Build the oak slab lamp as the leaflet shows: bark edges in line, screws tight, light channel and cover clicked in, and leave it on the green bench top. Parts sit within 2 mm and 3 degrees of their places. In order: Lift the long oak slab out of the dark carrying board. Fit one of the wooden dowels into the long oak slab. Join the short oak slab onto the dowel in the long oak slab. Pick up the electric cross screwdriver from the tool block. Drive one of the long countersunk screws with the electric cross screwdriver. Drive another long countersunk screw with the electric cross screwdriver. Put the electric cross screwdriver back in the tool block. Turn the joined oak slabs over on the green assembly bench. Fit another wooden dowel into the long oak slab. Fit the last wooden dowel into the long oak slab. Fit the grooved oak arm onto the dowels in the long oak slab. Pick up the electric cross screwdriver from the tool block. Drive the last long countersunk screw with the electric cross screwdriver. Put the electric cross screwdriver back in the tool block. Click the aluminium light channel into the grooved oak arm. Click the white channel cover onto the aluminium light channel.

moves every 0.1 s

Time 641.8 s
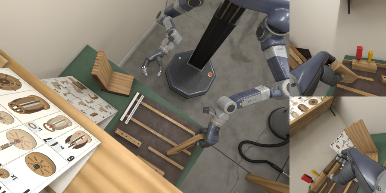C577 R512740339498524403400500502053t515513624i521580625m504581626r487580622l473583609e533773452 L568745253448581474491524597015t516476624i521442626m505450625r488447622l472450609e669715313

L501483528508489511500
L500481528509489511500
L498479528510489510500
L497477527510490510500e489493498
L496477525511491511500
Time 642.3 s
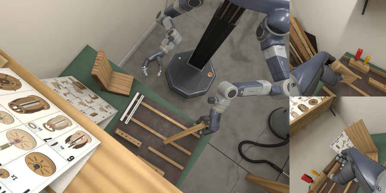C577 R512740339498524403400500502053t515513624i521580625m504581626r487580622l473583609e533773452 L567734267437574476468503595015t516476624i521442626m505450625r488447622l472450609e667715312

L497478522512493512500
L498481520512494512500
L499484518512495512500
L500486515512496512500e499505501
Re500498501 L500487513512497512500e502505501
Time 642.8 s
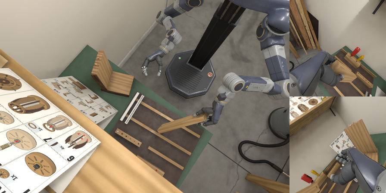C577 R512739340498524403400500502053t515513624i521580625m504581626r487580622l473583609e533773452 L565725277424563485461474588015t516476624i521442626m505450625r488447622l472450609e665716312

L502489512513497513500e504507501
L502492512513497513500
L502492511513498513500
L503493511513499513500t500462485m499507497
L504494510513498513500
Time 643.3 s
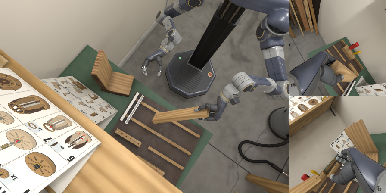C577 R512740339498524403400500502053t515513624i521580625m504581626r487580622l473583609e533773452 L566721283412547495466445577015t515476624i521442626m504450625r488447622l472450609e667722313

L504495509513498513500e506515504
L503496510513499513500e506517505
L503496510513499513500e505519506
L503497509513499513500e505518506
L504497509513499513500
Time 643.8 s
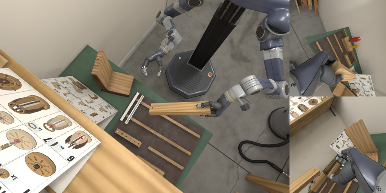C577 R512740340498524403400500502053t515513624i521580625m504581626r487580622l473583609e533773452 L567718287403526501480422559015t515476624i521442626m503450625r488447622l472450609e670730316

L504497509513499512500
L504498508514499512500
L503499508514499512500
L503498509514500513500
L503498510514500513500
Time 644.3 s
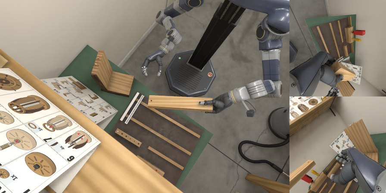C577 R512740339498524403400500502053t515513624i521580625m504581626r487580622l473583609e532773452 L568717292400503503498407536015t515476624i521442626m503450625r488447622l472450609e671741320

L504498509514499512500e503518511
L504499508513499511500e503516510
L503499507511500510500
L502499507509500508500
L501498505507500506500
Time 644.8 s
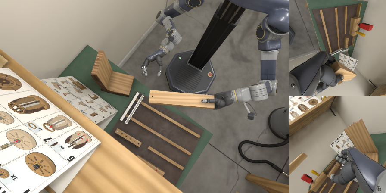C577 R512739339498524403400500502053t515513624i521580625m504581626r487580622l473583609e532773452 L569716295401486501514402516015t515476624i521442626m503450625r488447622l472450609e672749326

L501498503504500504500
hold
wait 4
L500499502
hold
hold
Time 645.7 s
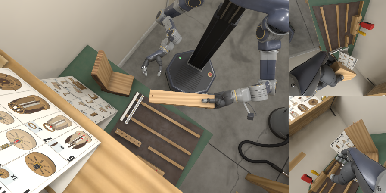C577 R512740340498524403400500502053t515513624i521580625m504581626r487580622l473583609e532773452 L569716295401485500515402514015t515476624i521442626m503450625r488447622l472450609e672751326

hold
B500497498
B501488494
R499500503 L499498502 B502475487
B503462480
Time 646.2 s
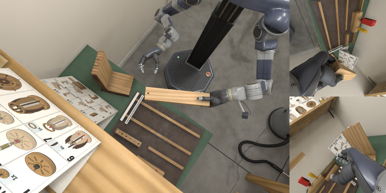C577 R504739345495525403400500505053t515513624i521580625m504581626r487580622l473583609e528773456 L561716299401484503516402513015t515476624i521442626m503450625r488447622l472450609e665751328

B503452475
B503445471
B504441469
B504441469
B503443470
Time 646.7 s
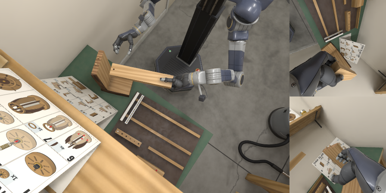C577 R467740375485524404401500515053t515513624i521580625m504581626r487580622l473583609e506773480 L517716323402485514517402512015t515476624i521442626m503450625r488447622l472450609e628751338

Lr501508496 B503448472
B503456477
B502467482
B501480489
hold
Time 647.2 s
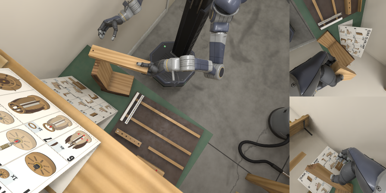C577 R446740395479524405402501522053t515513624i521580625m504581626r487580622l473583609e491773499 L493716340403485521517402511015t515476624i521442626m503450625r488447622l472450609e602751348

hold
hold
hold
hold
hold
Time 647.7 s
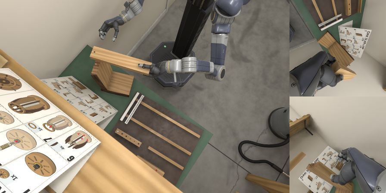C577 R448740393479525405402500522053t515513624i521580625m504581626r487580622l473583609e491773499 L495716338403485520518402511015t515476624i521442626m503450625r488447622l472450609e602751348

hold
hold
hold
R502499500
L501499501i499525487
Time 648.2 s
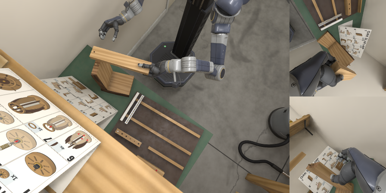C577 R448740394479524405402500522053t515513624i521580625m504581626r487580622l473583609e491773499 L495716338403485521518402511015t515476624i521442626m503450625r488447622l472450609e602751348

R500500502 L500502502500499501500
L501506502500498501500
L502510502500497500500
L503513501500496500500
L502513501500497500500
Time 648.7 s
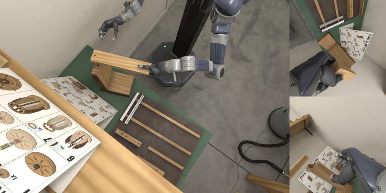C577 R448740394479524405402500522053t515513624i521580625m504581626r487580622l473583609e491773500 L495722338402486516516402512015t514476624i520442625m503450625r488447621l472450609e603754350

L502511501501498500500
L501509501
L501507501
L501505501
L501503501
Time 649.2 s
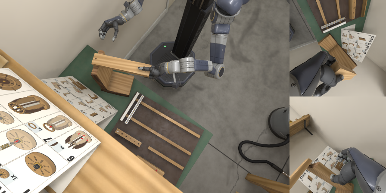C577 R448740394479524405402500522053t515513624i521580625m504581626r487580622l473583609e491773500 L496726338402486515515402512015t514476624i520442625m503450625r488447621l472450609e604757353

hold
hold
hold
L500499502499500502500
hold
hold
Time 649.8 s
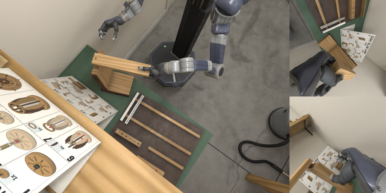C577 R448740394479524405402500522053t515513624i521580625m504581626r487580622l473583609e491773500 L495727339402486515516402513015t515476624i520442625m503450625r488447621l472450609e604758354

hold
L500500501
L500502501
L501504501500500502500
L501504501t500462486i499526487r500507496
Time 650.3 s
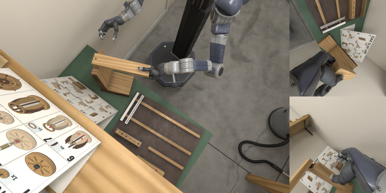C577 R448740394479524405402500522053t515513624i521580625m504581626r487580622l473583609e491773500 L495728338402485515517402513015t514476624i520442625m503450625r488447621l472450609e604759355

L501503501
L501502501
Li498525488r501506497
hold
hold
Rt504503501i500504500
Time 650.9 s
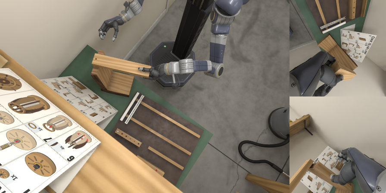C577 R448740394479524405402500522053t516513624i521580625m504581626r487580622l473583609e491773500 L495729338402485515517402513015t514477624i520443626m503450625r487447621l472450609e604760356

Rt528516499i501516499m500511501r500505501l499501500
Rt549539487i503537492m500535500r499522500l496508498
Rt549560469i504548481m500556489r497544492l493518494
Rt522569456i504544475m500557477r496549483l490532483
Rt493556460m500537477r496540478l491529481
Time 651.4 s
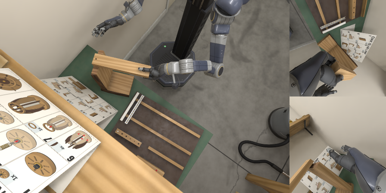C577 R448740394479524405402500522043t574582589i525636605m504643612r484629611l464608599e491773500 L495729338402485515517402513015t514477624i520443626m503450625r487447621l472450609e604760356

Rt484532477i502511490r498521483l495518486
Rt492510492i500499501m500504496r499508492
Rt497494505i494477518m500483512r500496504l499500500
Rt493479513i490445529m500430520r502451521l501483511
Rt482465512i492420521m501399488r506409501l509441511
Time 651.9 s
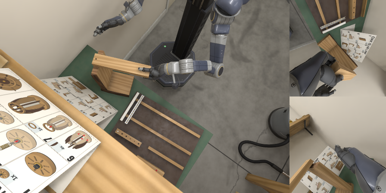C577 R448740394479524405402500522003t555589586i518606624m504607625r483614618l462609597e491773500 L495729338402485515517402513015t514477624i520443626m503450625r487447621l472450609e604760356

Rt470456502i497431508m502416460r507409463l516423482
Rt471465495i500461498m502460456r505448446l513442461
Rt480476493i500491498m501491478r502486463l510477461
Rt490488497i500498500m501498493
Rt496497496m500500495
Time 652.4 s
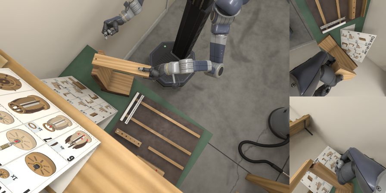C577 R448740394479524405402500522000t522545582i517553626m506543578r490540567l478539561e491773500 L495729338402485515517402513015t514477624i520443626m503450625r487447621l472450609e604760356

R501499500501500501500t498498498i501495499r500500499l500500498
R502497498502501502500
R504496496504502504500
R506494492507502507500
R507492489510502509500
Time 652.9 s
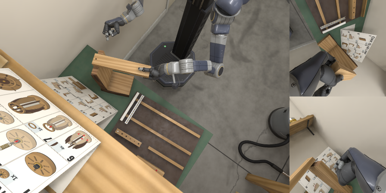C577 R449738391474531408403490524000t521544580i517548625m506544575r490540566l478539560e487772496 L495729338402485515517402513015t514477624i520443626m503450625r487447621l472450609e604760356

R507490486512503510500 Lt501462485i499526487r501505498
R507488484513502510500e465480470
R506485483515501509500e464475468
R504483483516500508500e468472466
R503482483516498506500e472470467
